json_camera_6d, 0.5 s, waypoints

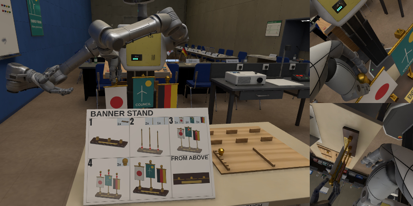R -444 -110 1028, 94 -28 -17, 33 84 44, 104, tips 9 -10 133, 25 112 135, 7 113 135, -11 113 131. L -181 -109 980, -1 95 30, -8 30 -95, 23, tips 16 -32 133, 26 -69 135, 6 -73 135, -11 -67 132. Base. Camera 509, 2 -95 -31
{"right": {"position": [-0.444, -0.110, 1.028], "rotation": [-0.023, 0.470, -0.883, 0.327, 0.838, 0.437], "gripper": 0.104, "thumb": [0.009, -0.010, 0.133], "index": [0.025, 0.112, 0.135], "middle": [0.007, 0.113, 0.135], "ring": [-0.011, 0.113, 0.131]}, "left": {"position": [-0.181, -0.109, 0.980], "rotation": [0.996, 0.031, -0.078, -0.083, 0.301, -0.950], "gripper": 0.023, "thumb": [0.016, -0.032, 0.133], "index": [0.026, -0.069, 0.135], "middle": [0.006, -0.073, 0.135], "ring": [-0.011, -0.067, 0.132]}, "base": [0.000, 0.000, 0.000]}

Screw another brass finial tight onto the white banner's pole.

{"right": {"position": [-0.443, -0.111, 1.027], "rotation": [-0.027, 0.465, -0.885, 0.326, 0.841, 0.432], "gripper": 0.104, "thumb": [0.009, -0.010, 0.133], "index": [0.025, 0.112, 0.135], "middle": [0.007, 0.113, 0.135], "ring": [-0.011, 0.113, 0.131]}, "left": {"position": [-0.178, -0.109, 0.981], "rotation": [0.621, -0.234, 0.748, 0.783, 0.199, -0.589], "gripper": 0.031, "thumb": [0.015, -0.027, 0.134], "index": [0.026, -0.073, 0.135], "middle": [0.007, -0.075, 0.135], "ring": [-0.011, -0.075, 0.132]}, "base": [0.000, 0.000, 0.000]}
